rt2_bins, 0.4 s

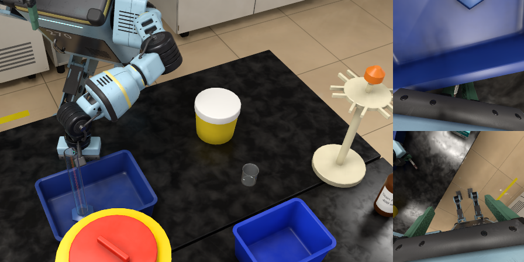R 431 24 348, 0 0 -100, 0 -100 0, 110. L 619 276 13, 0 0 -100, 30 -95 0, 14. Camera 1399 789 1101, -68 -16 -71, -28 96 5

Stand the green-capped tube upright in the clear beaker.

0 128 128 128 128 128 128 0 126 126 135 128 128 128 255
